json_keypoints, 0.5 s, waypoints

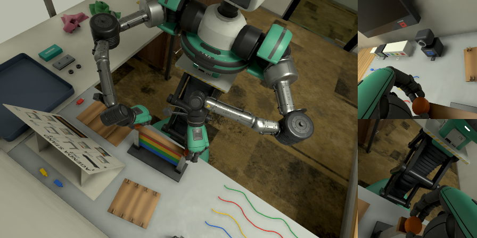R 427 -109 229, 0 0 -100, -98 20 0, 23, tips 15 27 124, 24 65 125, 6 65 125, -10 40 64, -21 39 57. L 424 122 228, 0 0 -100, -76 -65 0, 23, tips 15 -27 124, 24 -66 126, 7 -66 125, -10 -41 63, -21 -39 57. Base. Camera 786 142 990, -52 -13 -84, -48 87 16
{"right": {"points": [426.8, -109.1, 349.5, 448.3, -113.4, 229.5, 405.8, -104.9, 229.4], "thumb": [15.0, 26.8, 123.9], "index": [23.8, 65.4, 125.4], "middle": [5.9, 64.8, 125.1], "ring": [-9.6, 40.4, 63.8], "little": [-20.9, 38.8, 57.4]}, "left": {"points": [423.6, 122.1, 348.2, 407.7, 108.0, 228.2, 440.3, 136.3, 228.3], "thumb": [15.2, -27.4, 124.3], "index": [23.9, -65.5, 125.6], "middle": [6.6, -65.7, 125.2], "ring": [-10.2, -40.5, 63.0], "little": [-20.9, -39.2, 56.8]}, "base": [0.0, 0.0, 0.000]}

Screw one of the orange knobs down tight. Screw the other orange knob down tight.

{"right": {"points": [427.3, -109.1, 348.7, 434.2, -121.9, 228.7, 420.1, -97.4, 228.6], "thumb": [16.5, 40.7, 120.9], "index": [22.6, 58.0, 123.5], "middle": [5.8, 56.8, 123.0], "ring": [-9.5, 40.4, 58.3], "little": [-20.5, 39.7, 52.9]}, "left": {"points": [424.4, 122.5, 348.2, 410.7, 124.7, 228.2, 438.1, 120.8, 228.2], "thumb": [16.2, -41.6, 119.9], "index": [22.7, -58.2, 123.1], "middle": [5.7, -57.9, 122.9], "ring": [-10.1, -41.6, 58.3], "little": [-20.9, -40.0, 53.1]}}
